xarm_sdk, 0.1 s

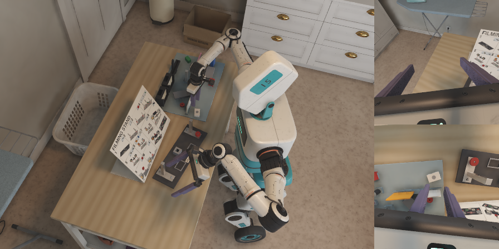R 312 -334 133, 0 2 -100, 58 82 2, 40. L 481 256 389, 75 7 -66, 10 -100 0, 128. Base. Camera 507 923 1780, -7 -56 -83, -100 10 2
right.set_servo_cartesian([311.9, -334.1, 132.6, 179.1, -0.3, 144.8])
right.set_gripper_position(263)
left.set_servo_cartesian([480.7, 256.1, 389.5, -179.7, -49.0, 5.3])
left.set_gripper_position(850)
base.move(0.0, 0.0, 0.0)

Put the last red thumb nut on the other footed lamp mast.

right.set_servo_cartesian([351.2, -374.2, 128.2, 179.8, -0.1, 134.1])
left.set_servo_cartesian([481.2, 256.2, 389.2, -179.6, -48.9, 5.2])
base.move(-0.2, 0.0, 0.0)
